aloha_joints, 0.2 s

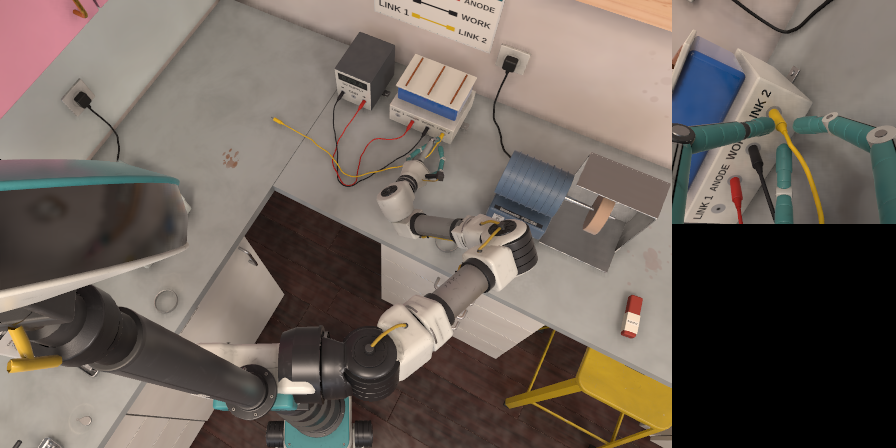R joints 75 53 -123 98 -6 -72 -51, 703 -413 943, 80 -47 -38, -33 19 -93, 19, tips 0 -16 199, 14 8 199, -14 8 199. Torso joints 452. Base. Camera -95 -224 2282, 38 7 -92, 0 -100 -8
[1.309, 0.924, -2.148, 1.705, -0.104, -1.262, -0.883, 0.11, 0.000, -0.016, 0.199, 0.014, 0.008, 0.199, -0.014, 0.008, 0.199, 0.452, 0.000, 0.000, 0.000]

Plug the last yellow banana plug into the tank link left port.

[1.332, 0.942, -2.141, 1.749, -0.078, -1.273, -0.917, 0.10, 0.000, -0.016, 0.199, 0.013, 0.008, 0.199, -0.014, 0.008, 0.199, 0.452, 0.000, 0.000, 0.000]
